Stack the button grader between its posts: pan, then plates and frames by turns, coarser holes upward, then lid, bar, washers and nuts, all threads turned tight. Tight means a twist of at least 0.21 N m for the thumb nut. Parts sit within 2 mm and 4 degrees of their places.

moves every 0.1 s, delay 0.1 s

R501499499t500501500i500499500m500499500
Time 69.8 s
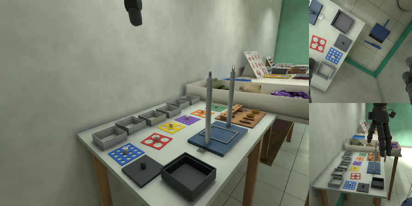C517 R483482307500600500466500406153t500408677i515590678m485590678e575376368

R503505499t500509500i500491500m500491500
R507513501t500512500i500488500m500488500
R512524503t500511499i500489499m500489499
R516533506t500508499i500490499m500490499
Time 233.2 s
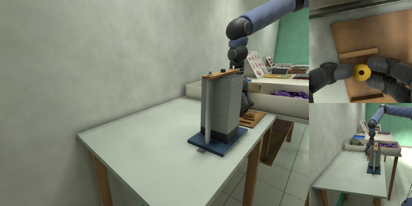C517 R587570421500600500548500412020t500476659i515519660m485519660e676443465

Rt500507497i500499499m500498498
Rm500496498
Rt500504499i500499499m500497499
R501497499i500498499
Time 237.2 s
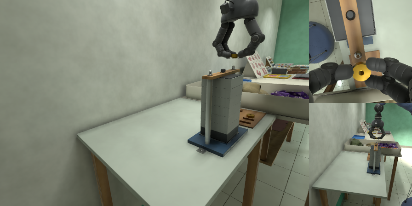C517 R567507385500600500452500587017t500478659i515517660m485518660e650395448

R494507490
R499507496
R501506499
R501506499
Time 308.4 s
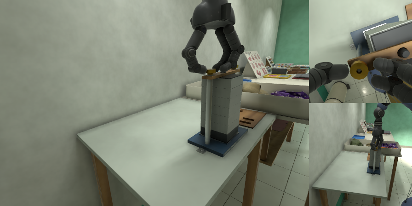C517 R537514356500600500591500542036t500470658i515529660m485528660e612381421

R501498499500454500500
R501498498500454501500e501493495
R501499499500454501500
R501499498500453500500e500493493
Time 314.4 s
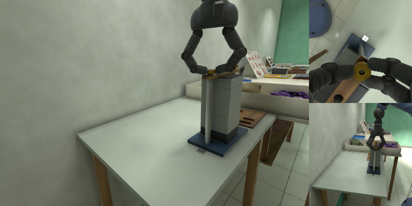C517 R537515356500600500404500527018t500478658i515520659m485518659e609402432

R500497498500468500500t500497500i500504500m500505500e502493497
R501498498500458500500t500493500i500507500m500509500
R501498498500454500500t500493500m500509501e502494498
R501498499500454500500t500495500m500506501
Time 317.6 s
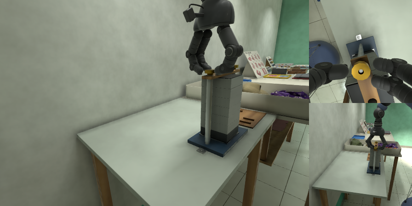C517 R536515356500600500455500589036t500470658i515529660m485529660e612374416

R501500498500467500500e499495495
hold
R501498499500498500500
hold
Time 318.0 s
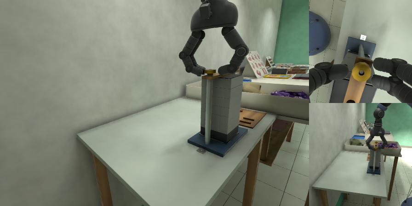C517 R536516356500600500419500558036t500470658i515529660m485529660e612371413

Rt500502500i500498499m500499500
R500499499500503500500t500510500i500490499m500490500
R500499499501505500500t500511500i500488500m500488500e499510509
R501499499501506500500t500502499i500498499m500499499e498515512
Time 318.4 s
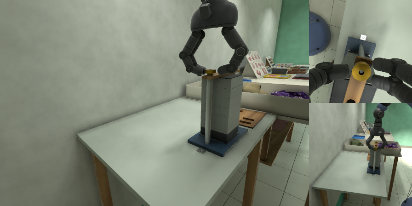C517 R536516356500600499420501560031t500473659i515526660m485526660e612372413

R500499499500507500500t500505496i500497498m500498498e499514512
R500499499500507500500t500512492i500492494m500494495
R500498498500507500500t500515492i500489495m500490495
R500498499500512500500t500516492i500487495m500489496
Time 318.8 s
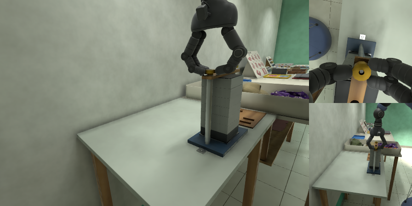C517 R537516356500600500426500567020t500478657i515520658m485520658e612376417

R499498499500520500500t500516492e500500500
R499498500500531500500i500486494
R499498500500542500500t500516492e500507505
R499498500500547500500
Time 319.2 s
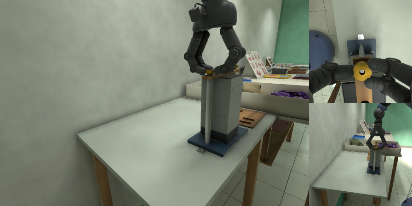C517 R537516356500600500450500587017t500479657i515520659m485517657e612377418

R500498500500549500500
R500498501500548500500e499511508
R500498501500548499500
R501498501500549500500
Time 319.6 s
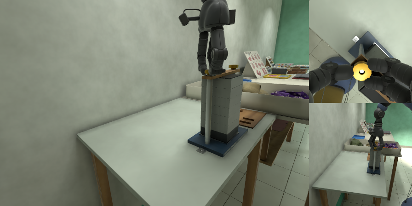C517 R536516356500600500529500596017t500479658i515519659m485516657e611382421

R501498501500548500500i500488494m500493497e501510508
R502498501500549500500
R502498501500549500500t500515492i500489495m500494498
R503499501500548499500e500510507
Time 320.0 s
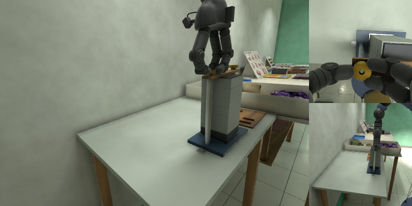C517 R536516356500600500581500559017t500479658i515519659m485516658e611385423

R503499501500548499500t500514492
R503499501500548500500i500490495
R503498500500548500500e501510507
R504498499500549500500t500513493i500492496m500494497
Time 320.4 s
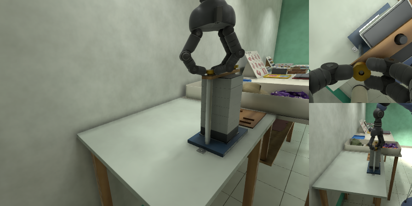C517 R536516356500600500600500490016t500479658i515517659m485517658e611389426

R503498499501549500500i500493496e499509505
R503498499500548500500m500494497
R503498498500548500500e499509505
R503499498500548500500
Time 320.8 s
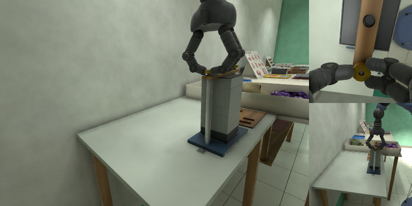C517 R536516357500600500567500426016t500479658i515517659m485517658e610393428

R503499498500548500500e500509505
R502498498500548500500
R502498497500549500500
R501498497500548500500e498509503
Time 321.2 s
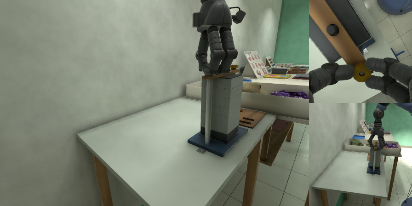C517 R536516357500600500500500400016t500479658i515517659m485519658e610396430

R500498497500549499500
R500498497500549499500i500494497m500490496e498508503
R499498498500549500500
R498498500501549500500t500514493i500494498m500485494e499509504
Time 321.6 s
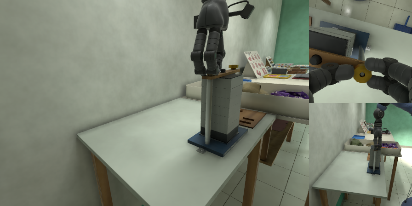C517 R537516356500600500433500426016t500480657i515515658m485521659e609399431

R497499502500550500500i500497499
R497499502500545500500e500507504
R498499501499527499500t500513494i500496498m500486494
Ri500496498
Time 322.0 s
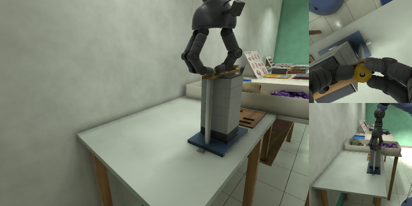C517 R537516356499600500401500486016t500480658i515514659m485521660e609402432

R499499502500502500500t500512494i500499499m500487494
Rt500511495
Ri500501500m500488495
R499499503500505500500t500510495
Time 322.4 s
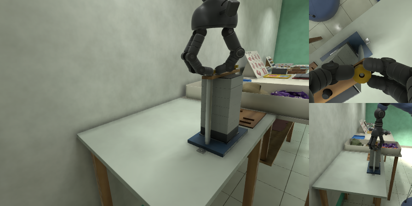C517 R537516355500600500400500494015t500480658i515513658m485521660e608402432

R500499503500522500500i500501501
R500499503499535500500e503507505
R500499504499525499500i500498498m500490496
Rt500509496
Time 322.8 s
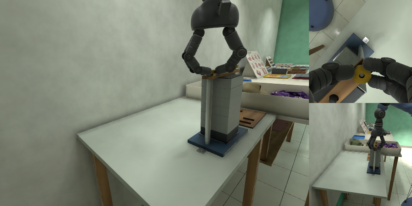C517 R536516355500600500402500522015t500480658i515512658m485522660e608403432

Ri500495497m500493498
Ri500494497
Rt500507497i500496498m500495498
Rt500502499i500499499m500498499e503498501
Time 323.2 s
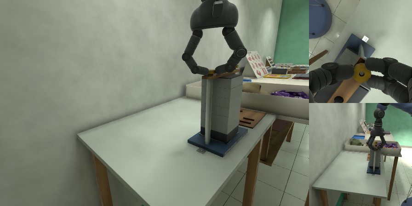C517 R536516356500600500404500529016t500479658i515516659m485520660e608404432

R501496502t500499500i500501500m500501500e505490498
R501488501t500498500i500502500m500502500e507482495
R501477500t500497500i500503500m500504500e510481496
R502464498t500496500i500504498m500505500e512481497
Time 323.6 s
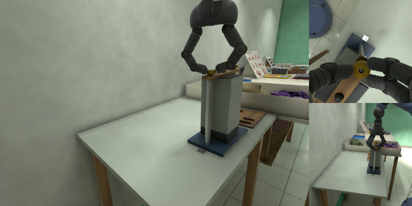C517 R537514356501600500404501530021t500477659i515520662m485521660e610399431

R506454496500498501500t500488501i500514498m500513500e515479497
R513456490500493500500t500486506i500522511m500519513e515478496
R520461484500488500500t500481515i500525518m500520516e516476494
R524469480500486500500t500475515i500521514m500525514e520468489
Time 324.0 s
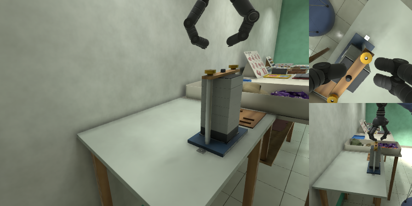C517 R540495354500600500403500523050t500464663i515536666m485537668e616389429

R526477480500487499500t500478510i500519508m500516506e522463484
R521484484500490499500i500513503m500513503e518469486
R513490490500494500500e511484493
R507496495500497499500t500498499
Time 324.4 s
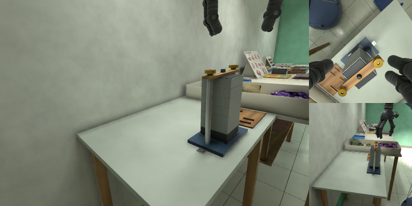C517 R550486347500600500400500505097t500439677i515559678m485558678e625374423

Rt500499500m500501500
hold
hold
hold
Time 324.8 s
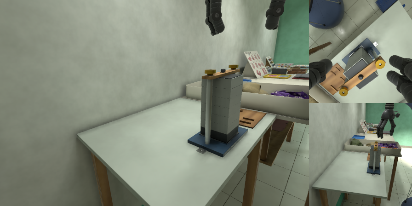C517 R551486347501600500400501504100t500438676i515560678m485560678e626372423

hold
hold
R500498498
hold
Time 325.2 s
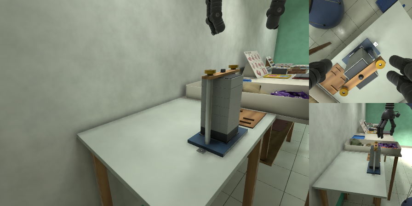C517 R551486347501600500400501504100t500438676i515560678m485560678e626372422

hold
hold
hold
hold
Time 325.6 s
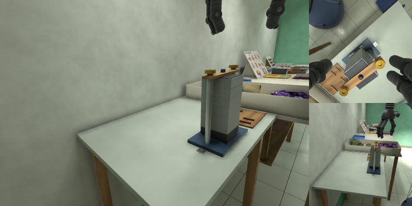C517 R551486347501600500400501504100t500438676i515560678m485560678e626372422

hold
hold
hold
hold
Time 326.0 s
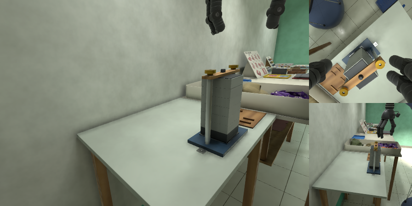C517 R551486347501600500400501504100t500438676i515560678m485560678e626372422

done
